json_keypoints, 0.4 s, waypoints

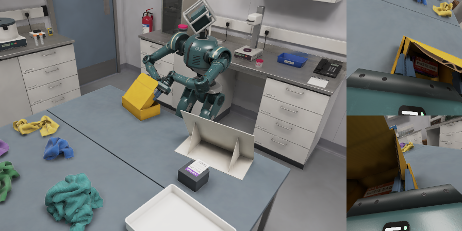R 504 -172 101, 99 -7 -9, -8 -99 -7, 6. L 487 40 132, 80 2 -60, 9 -99 9, 2. Base. Camera 1474 1386 1028, -56 -64 -53, -77 64 4
{"right": {"points": [384.8, -163.6, 111.8, 505.0, -158.8, 101.8, 503.0, -185.2, 100.0]}, "left": {"points": [390.9, 37.9, 204.2, 487.8, 29.0, 133.1, 485.9, 50.8, 131.2]}, "base": [0.0, 0.0, 0.000]}

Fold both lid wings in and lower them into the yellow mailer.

{"right": {"points": [385.5, -163.9, 111.4, 505.6, -160.3, 101.5, 503.9, -183.6, 100.0]}, "left": {"points": [391.9, 36.7, 202.7, 487.5, 27.6, 129.9, 485.8, 50.0, 128.2]}, "base": [-0.3, 0.3, 0.000]}
